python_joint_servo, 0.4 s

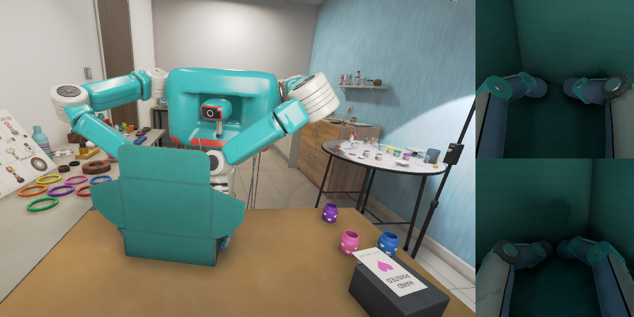R joints 70 43 -93 104 -135 55 -46, 479 -131 19, 41 15 -90, 71 -68 21, 12, tips 0 -12 122, 12 0 122, 0 14 123, -14 0 122. L joints 91 24 -112 96 -119 61 -25, 466 88 25, 39 11 -92, -59 -74 -34, 25, tips 0 20 121, 19 0 120, 0 -19 120, -19 0 120. Torso joints 439. Base. Camera 919 182 425, -94 -11 -32, -14 99 6
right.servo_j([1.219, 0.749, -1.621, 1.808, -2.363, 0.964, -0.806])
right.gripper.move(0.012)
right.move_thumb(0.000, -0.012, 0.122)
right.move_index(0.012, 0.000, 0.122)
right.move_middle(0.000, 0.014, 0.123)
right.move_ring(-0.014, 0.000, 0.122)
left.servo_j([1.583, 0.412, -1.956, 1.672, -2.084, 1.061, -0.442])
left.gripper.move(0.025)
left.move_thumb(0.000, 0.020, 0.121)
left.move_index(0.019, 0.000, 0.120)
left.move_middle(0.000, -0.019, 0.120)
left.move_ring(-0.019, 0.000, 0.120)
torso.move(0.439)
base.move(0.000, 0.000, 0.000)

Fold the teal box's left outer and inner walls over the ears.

right.servo_j([1.193, 0.743, -1.628, 1.805, -2.423, 0.950, -0.784])
right.gripper.move(0.000)
right.move_thumb(0.000, -0.005, 0.119)
right.move_index(0.001, 0.000, 0.116)
right.move_middle(0.000, 0.001, 0.116)
right.move_ring(-0.002, 0.000, 0.117)
left.servo_j([1.582, 0.380, -1.965, 1.666, -2.132, 1.100, -0.377])
left.gripper.move(0.041)
left.move_thumb(0.000, 0.028, 0.123)
left.move_index(0.027, 0.000, 0.124)
left.move_middle(0.000, -0.026, 0.123)
left.move_ring(-0.027, 0.000, 0.122)
